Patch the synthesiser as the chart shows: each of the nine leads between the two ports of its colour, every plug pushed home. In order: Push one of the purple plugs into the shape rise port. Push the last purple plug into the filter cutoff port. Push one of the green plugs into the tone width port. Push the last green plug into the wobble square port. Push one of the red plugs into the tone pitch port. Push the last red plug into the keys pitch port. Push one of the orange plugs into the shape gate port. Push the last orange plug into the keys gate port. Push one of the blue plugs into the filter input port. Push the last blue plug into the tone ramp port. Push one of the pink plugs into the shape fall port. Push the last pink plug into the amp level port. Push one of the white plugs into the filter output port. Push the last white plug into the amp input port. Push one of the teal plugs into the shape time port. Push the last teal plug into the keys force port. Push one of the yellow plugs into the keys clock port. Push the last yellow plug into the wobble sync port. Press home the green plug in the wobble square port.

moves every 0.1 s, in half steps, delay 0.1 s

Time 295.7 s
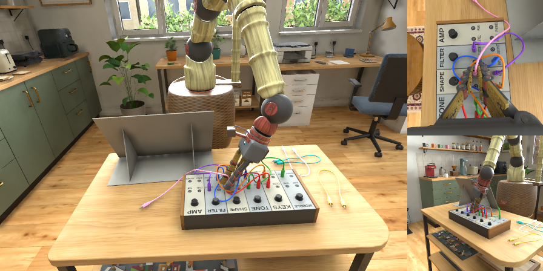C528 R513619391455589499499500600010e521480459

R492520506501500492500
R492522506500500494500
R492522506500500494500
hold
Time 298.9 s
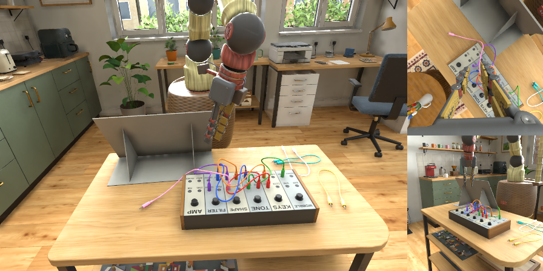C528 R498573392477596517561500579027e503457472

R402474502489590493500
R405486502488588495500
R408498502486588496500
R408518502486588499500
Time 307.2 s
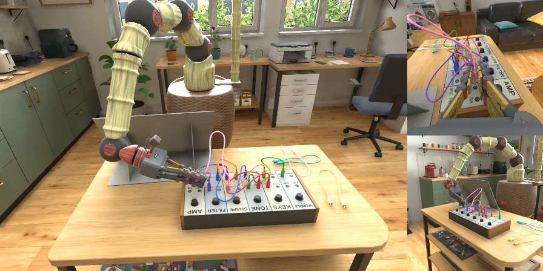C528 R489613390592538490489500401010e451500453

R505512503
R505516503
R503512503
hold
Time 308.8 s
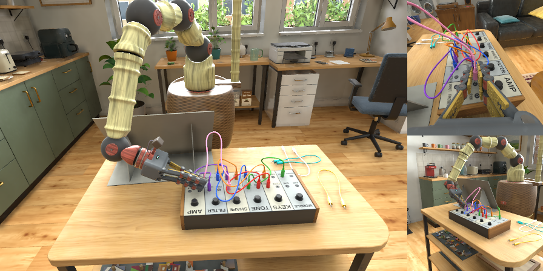C528 R489616391589545490489500401011e451500453

R498506507504500536500
R498506507504500536500
R498504507506500535500
R500500506504500533500
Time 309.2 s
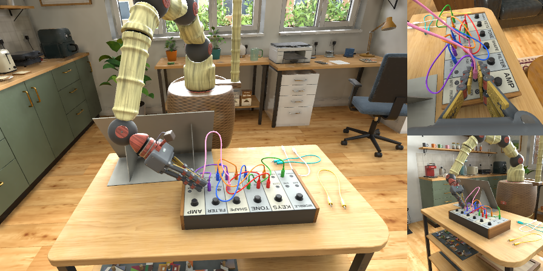C528 R489616391575565491489499401011e458488456

R496498508506500535500
R496498508506500535500
R498498507506500535500
R500498506507500536500
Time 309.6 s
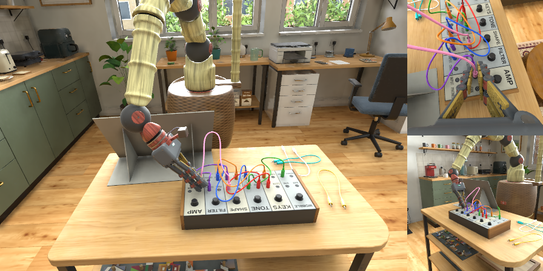C528 R489616391558581493488499401011e466479459

R500498506506500535500
R498498507504498523500
hold
hold
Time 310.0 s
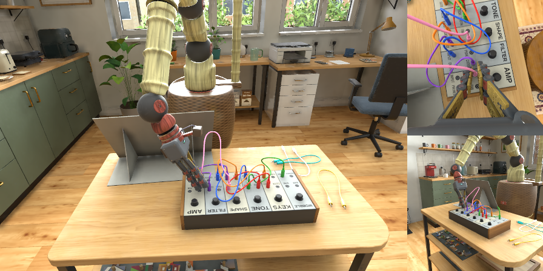C528 R489616391542591495489499401011e474473461

R495498507502500499490
R492504506499502490500
R492510506500500482500
R494514505500500484500
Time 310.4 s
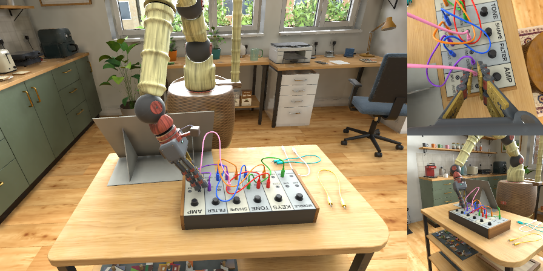C528 R489616391546588494489499401011e473473461

R497514505
R500510506500500497500
R500514506
R500516506500500497500
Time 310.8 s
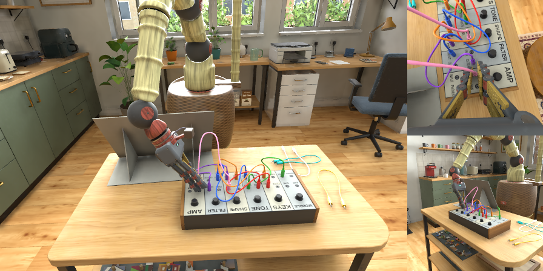C528 R488618391552585494489499401010e469477459

R500516506502500496500
hold
R500518506502500499500
hold
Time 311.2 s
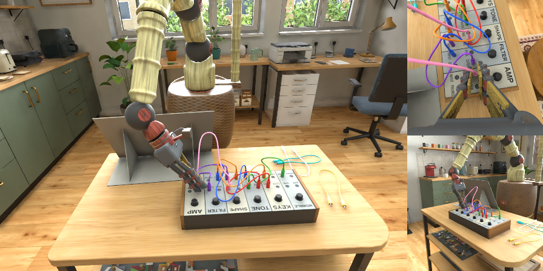C528 R488618391554584494489500401010e468478459

hold
hold
R504518507501500504500
R505520506501500507500
R508520506501500507500
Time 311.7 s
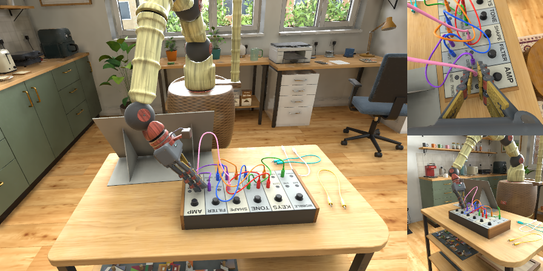C528 R488618391554584494489500401010e468478458

R506518508502500506500
R505514506
R505514506501500504500
R505516506501500504500
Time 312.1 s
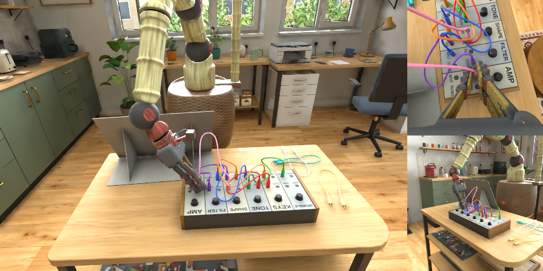C528 R488619391550586494489500401010e470477458

R505518506502500506500
R505520506504500507500
R506522508502500509500
hold
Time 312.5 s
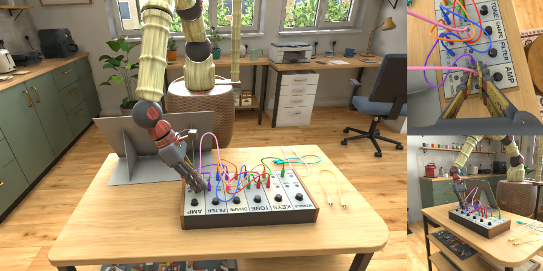C528 R489619391547588495489500401010e471477458

hold
hold
R504510507502500499516
R504500507
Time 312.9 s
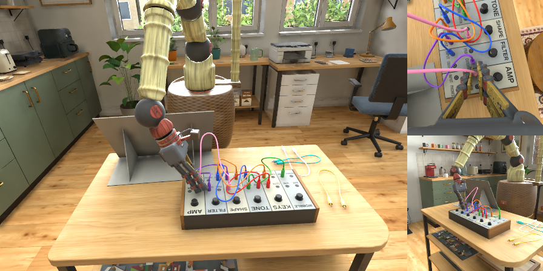C528 R489619391545589494489499401010e472476459

R505498509
hold
hold
R500496503
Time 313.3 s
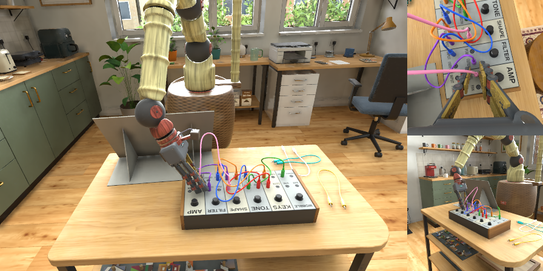C528 R489619391546589495489500401025e472475459

R491496502
R479494502
R465490506
R461488507
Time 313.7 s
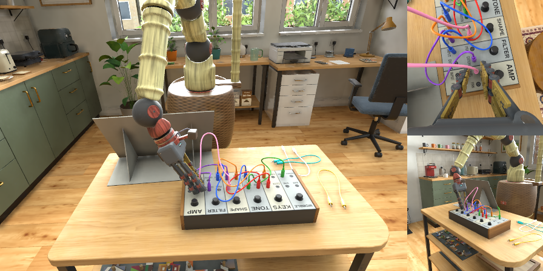C528 R486619392546589495489500401026e471475460

R473490505
R490496503
hold
hold
